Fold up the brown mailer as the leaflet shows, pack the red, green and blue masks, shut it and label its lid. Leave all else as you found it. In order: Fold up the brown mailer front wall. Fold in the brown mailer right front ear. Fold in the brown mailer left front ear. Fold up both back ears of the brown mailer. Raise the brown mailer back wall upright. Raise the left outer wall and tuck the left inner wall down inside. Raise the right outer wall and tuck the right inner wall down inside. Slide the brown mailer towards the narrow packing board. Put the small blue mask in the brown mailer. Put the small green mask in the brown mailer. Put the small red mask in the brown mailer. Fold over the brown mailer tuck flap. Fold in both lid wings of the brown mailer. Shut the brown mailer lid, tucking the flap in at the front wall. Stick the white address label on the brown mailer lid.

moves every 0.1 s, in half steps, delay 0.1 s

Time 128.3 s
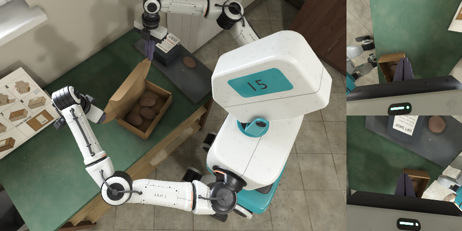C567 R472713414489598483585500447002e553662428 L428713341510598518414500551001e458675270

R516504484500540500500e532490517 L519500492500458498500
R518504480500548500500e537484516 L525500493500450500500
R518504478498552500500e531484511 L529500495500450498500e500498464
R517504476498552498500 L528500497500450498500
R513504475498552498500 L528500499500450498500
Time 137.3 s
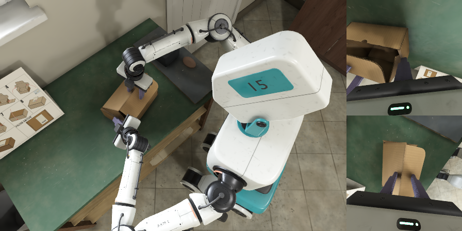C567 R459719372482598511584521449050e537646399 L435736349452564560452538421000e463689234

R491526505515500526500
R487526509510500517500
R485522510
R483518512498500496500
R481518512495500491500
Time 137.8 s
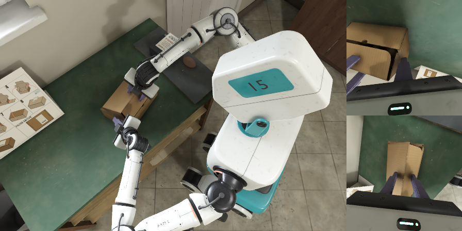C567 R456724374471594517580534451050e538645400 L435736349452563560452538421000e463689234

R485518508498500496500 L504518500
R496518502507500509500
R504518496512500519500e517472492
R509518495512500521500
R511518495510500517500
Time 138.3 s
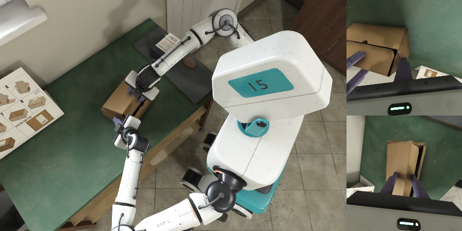C567 R456728374462590522577544454051e540643399 L435736350452564560452538421000e463689234

R511518493510500517500
R513518491507500511514
R515516490
R515516492498502496524
R515518492497502492500
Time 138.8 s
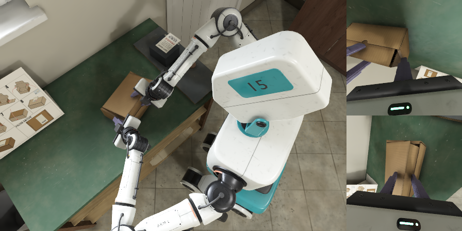C567 R460732371455585527573552456054e541640396 L435736350452564561452538421000e463689234

R513522493495500491500
R509526495495500493500
R508532497495500493500
R504530496497500492500e490512499
R502528498497500494500e490510497
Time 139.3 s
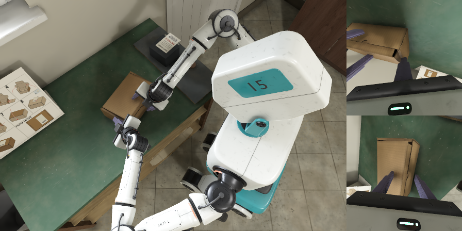C567 R462739370461589523576546454075e539643397 L435736350452564560452538421000e463689234

R502528498497500494500
R502522500497500494500
R502518500
hold
hold
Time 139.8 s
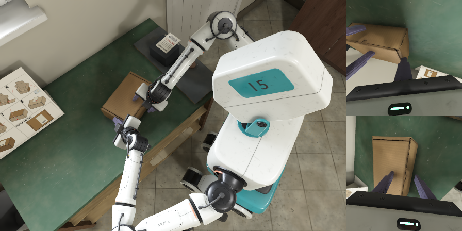C567 R462741370462590523577544454075e538644397 L435736350452563560452538421000e463689234

R502524500
R502530500
hold
hold
hold
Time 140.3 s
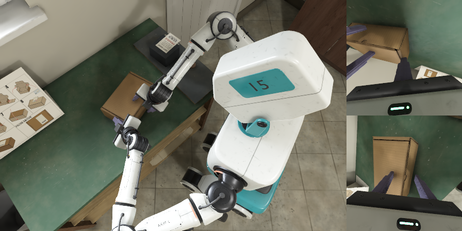C567 R462741370460589524576546454076e538644397 L435736350452563560452538421000e463689234

R506506497
R511488495
R524482486
R532486479
R526506485e505488492
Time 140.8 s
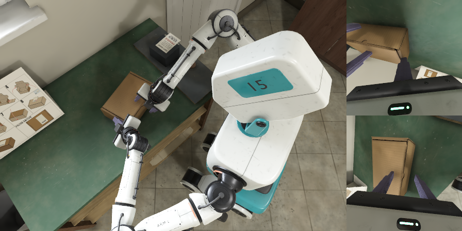C567 R467739367464590522578543454075e540642398 L435736350452564561452538421000e463689234

R511522493
R502530498
R500532500
R502532500
hold
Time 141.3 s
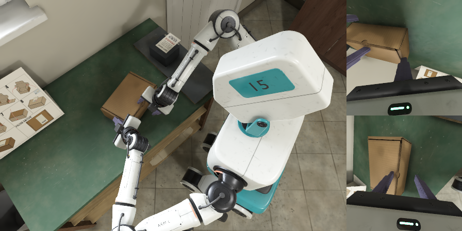C567 R468741366461589523576546454076e539642396 L435736350452563560452538421000e463689234

hold
L498478500494506497528
L494444499490514499500
L487440505487534505500
L487466507481556510500e507460487
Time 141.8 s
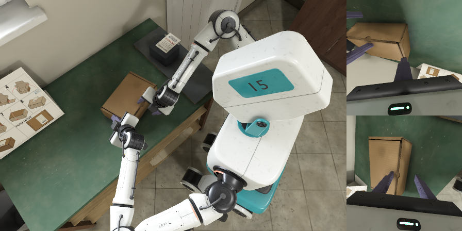C567 R468741366460589524576547454076e539641395 L434728350459567562441533426006e463684233

L483480504481564512500e505466494
L481482504481564512500
L479486504481566512500
L482486502480568514500
L482488500480570514500
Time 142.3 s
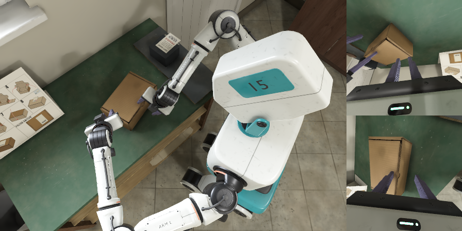C567 R468741366460589524576547454076e539641395 L429722350490576565406513470028e462679237

L480486500478570514500
L478486500478568514500
L476486497480568514500e486476595
L474486495480566514500e493470604
L473486493480564514500e502468615
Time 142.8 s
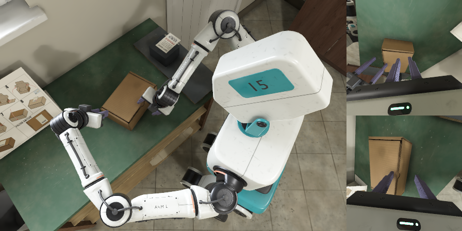C567 R468741366460589524576547454076e539641395 L424717350518587546406502533028e458675261

L481492494485544510500
L490498497493518505500
L492504497
hold
hold
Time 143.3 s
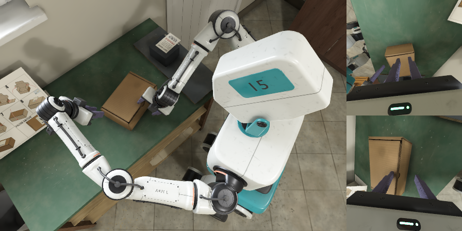C567 R468741366460589524576546454076e539641395 L422716349522591536414500552028e458672273

L496504502
R504516498
R506478501
R509442513495496491482
R512428541496484496500e554476556
R521444567498470498500e570486578
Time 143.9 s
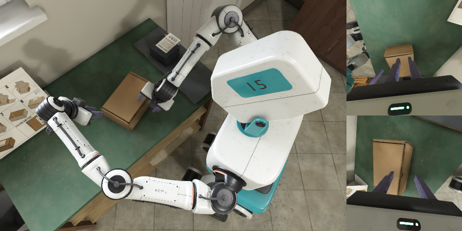C567 R470731370463591520580542457075e546638402 L421716349522591536414500551028e458672273

R523466583500464500500e577504593
R525480589500464500500e579518591
R529488591500464498500e580528585
R529490591500464498500e580536577
R529490591502464500500
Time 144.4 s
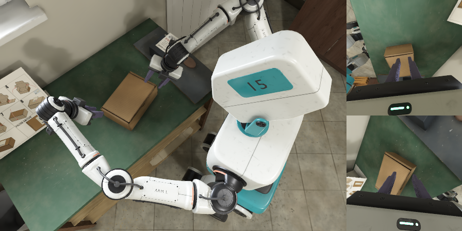C567 R477725394459591505590542486057e568644427 L421716349522591536414500551028e458672273

R529490591502464500500
R529492591502464498500
R529496591502462498500e559544534
R530498594503462494500e544536525
R532500594505464492500e528530517
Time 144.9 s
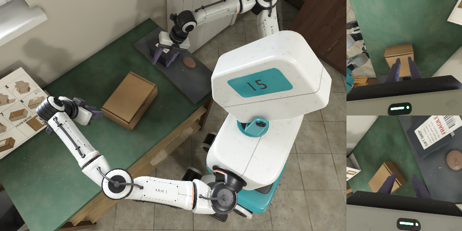C567 R485723420461592492590540518057e586656439 L422716349522591536414500551028e458672273

R532502594507464493500
R532504594507462493500
R530506594507462493500
R530508594504464496500e495516506
R531508592500464500500
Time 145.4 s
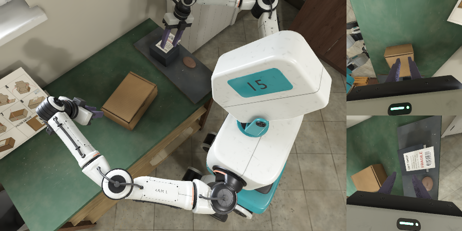C567 R494724446470594484580534550057e588663442 L421716349522591536414500551028e458672273

R531508590496464504500
R527510585493466505500
R522508577491468505500
R513504548496480504500
R504502517500494502500
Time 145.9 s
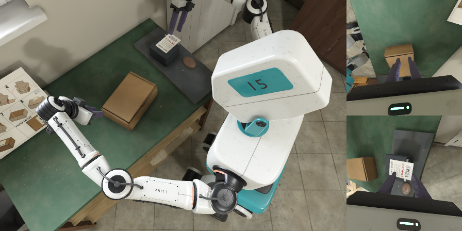C567 R501726466473591469561541568057e579670442 L421716349522591536414500551028e458672272

hold
hold
R494524501
R490546499e494512501
R488550495
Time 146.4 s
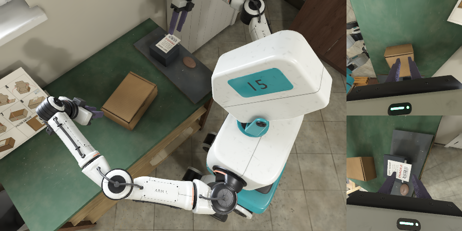C567 R500731466473592470561540568057e578672442 L422716349522591536414500551028e458672273

R487540491
R487530487
R489518487
R491506489
R491498489
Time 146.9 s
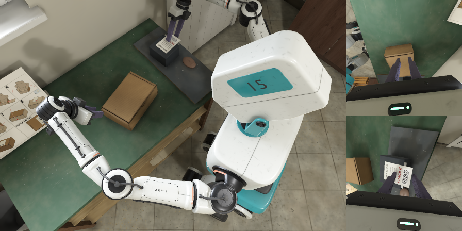C567 R497738463473592470561540568057e578674442 L421716349522591536414500551028e458672273

R491486491
R491476493
R487472489
R489476487
R488480485
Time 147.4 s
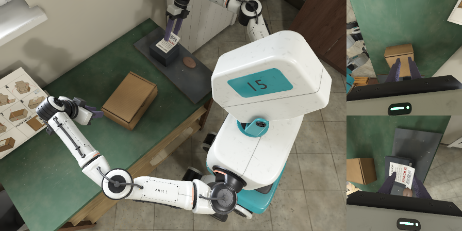C567 R494732461473592470561540568057e577672442 L421716349522591536414500551028e458672273

R488484485500500500485
R495494493
R505504507500500502471
R511508513
R511506513500500500482e502496500
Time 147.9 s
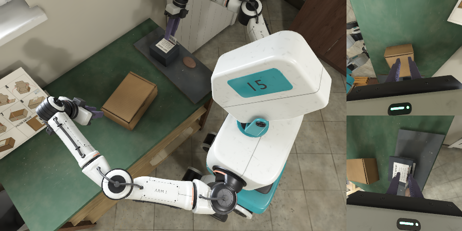C567 R494731460472591470561541568028e577672442 L422716349522591536414500551028e458672273

R509506511
R509506511
R511508511
R509506509
R505504507
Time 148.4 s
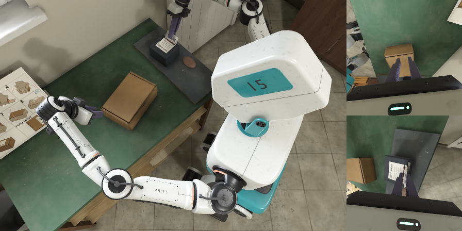C567 R496733463473592470561540568012e578672442 L422716349522591536414500551028e458672273

hold
R500500500
R500500498500500500488
hold
hold
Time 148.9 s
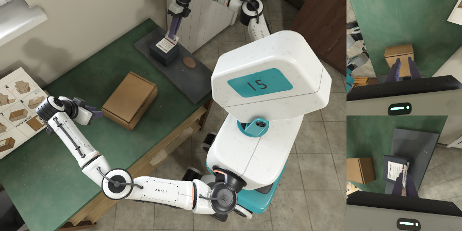C567 R497733463473592470561540568012e578672442 L421716349522591536414500551028e458672273

hold
hold
hold
hold
hold
R500498502
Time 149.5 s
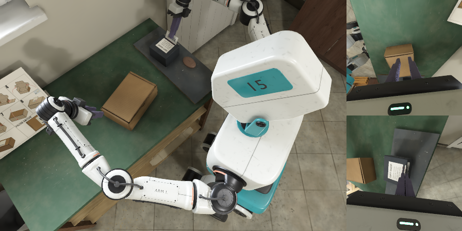C567 R497733463473591470561541568000e578672442 L421716349522591536414500551028e458672273

R496482498
R493466493
R489456489500500500500
R487454487
R487446487
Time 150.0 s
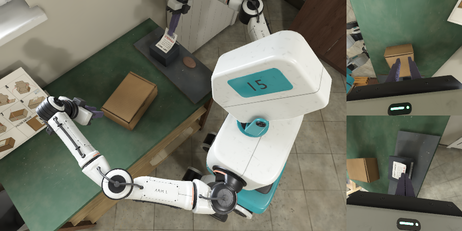C567 R495724461473591470561540568000e576669441 L421716349522591536414500551028e458672273

R487436487e481470488
R489428487e480466484
R489430487e478470484
R493456491e483482488
Re492492495
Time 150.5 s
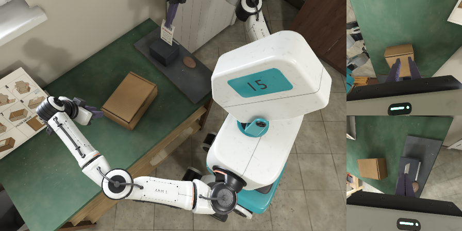C567 R492707458473591470561540568000e571662437 L421716349522591536414500551028e458672273

hold
hold
R481500466502518500500
R463498434504536500500
R457494415501542506500
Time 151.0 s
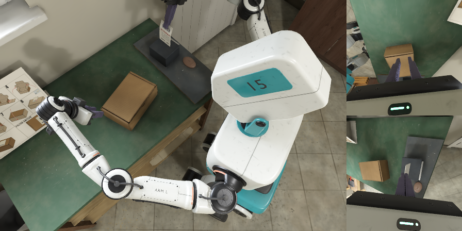C567 R488707451469592475570539560000e576660438 L422716349522591536414500551028e458672273

R455494411497544512500e546482505
R453496411490546517500e542484502
R451496410488546523500e536488502
R449500412487544529500e532488499
R449500412487544533500
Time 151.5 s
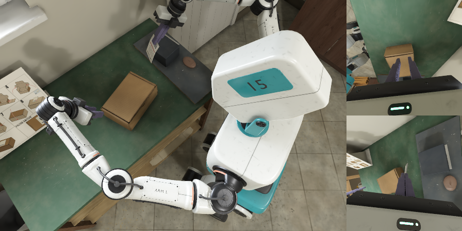C567 R474707426445583487579556524000e586655438 L422716349522591536414500551028e458672273

R454500417489542529500
R460502423494538521500
R463506430498536516500
R465510432499536514500e437462463
R465510434500538516500e423488470
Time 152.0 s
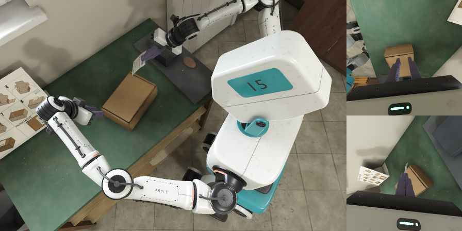C567 R464708405429570507569572495000e578645431 L422716349522591536414500551028e458672273

R461510432502540516500e400494457
R458510425504544519500e383486429
R458512419504546521500e372488402
R462514424506542519500e379498389
R477526451505528513500
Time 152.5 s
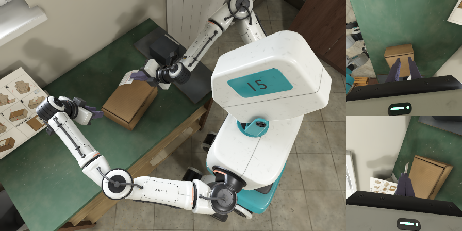C567 R453711385427556539550583474000e547643410 L421716349522591536414500551028e458672273

R494538481
R502540498
R508538497
R513532491
R517528490 L502502502
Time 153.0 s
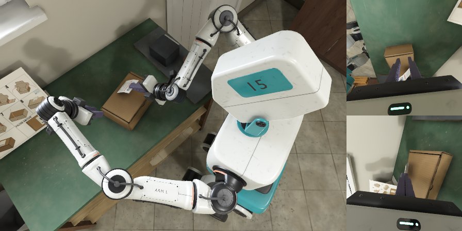C567 R453721381428554543547584472000e540648406 L421716349522591536414500551028e458672273

R517528490 L515510528498500502500
R515530492e490508495 L530518557496500504500
R513532495e489510493 L539524572493500505500
R508530497e488512495 L539524572491500505500
R504530496 L537524572494498503500
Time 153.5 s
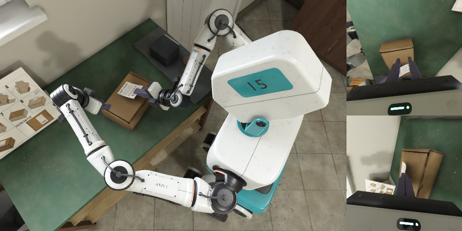C567 R457729379428554543547584472000e537651404 L429721363519593532414500552028e460672282

R504530498 L535522570494498503500
R502518498 L521514544
R502506498 L508506515500500502500
L500500500
hold
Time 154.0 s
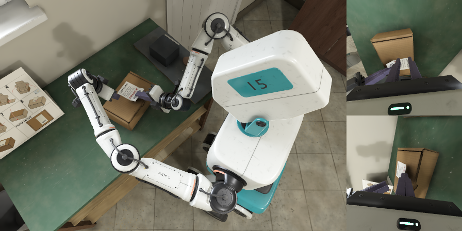C567 R458733379428554543547584472000e536653404 L434724373517594529414500551028e462673290

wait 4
R500500500
L498500498
hold
L500500500
L513506513
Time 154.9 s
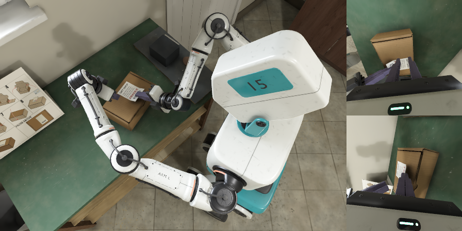C567 R458733379428554543547584472000e536653404 L434724373517594530414500551028e462673290

L534518538
L548526555
L548528555e512508535
L538528542e509508527
L522530524e505510515
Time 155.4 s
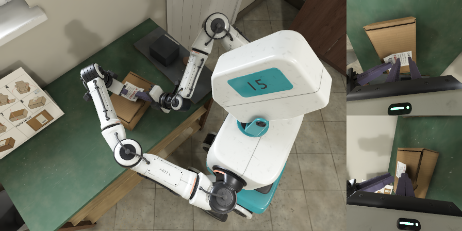C567 R458733379428554543547584472000e536653404 L444730384517594529414500551028e465676297

L509532511
L502534504
R498498500500500500514 L500528500
R496490502
R494488503500500502518
